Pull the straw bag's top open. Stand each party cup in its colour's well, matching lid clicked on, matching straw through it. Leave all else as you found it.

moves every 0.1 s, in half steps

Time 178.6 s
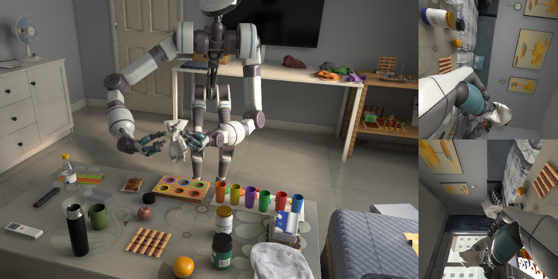C524 R448656601588452504519525405023t522528653i522588655m509554593e364626720 L473652605421444475494466594000t521451654i525434655m509444579e576680737

R477476470481482523500
R480476469480482525500
R480474469480482525500
R480472469478480524500
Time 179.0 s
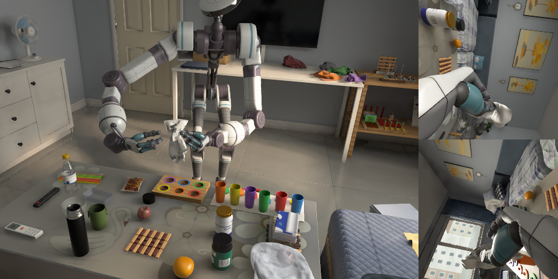C524 R444652596593470523528515405023t522528653i522588655m509554593e365620710 L473652605421444475494466594000t521451654i525434655m509444579e576680737

R479474471478480524500
R480474469479482526500
R481472470479482526500
R481472470478482524500
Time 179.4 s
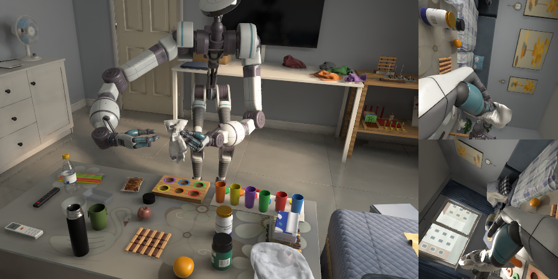C524 R440647590592492539539507408023t522528653i522588655m509554593e369613699 L473652605421444475494466594000t521451654i525434655m509444579e576680737

R481472470478482524500
R483476472481482523500
R484476475482484521500
R488482481486488516500
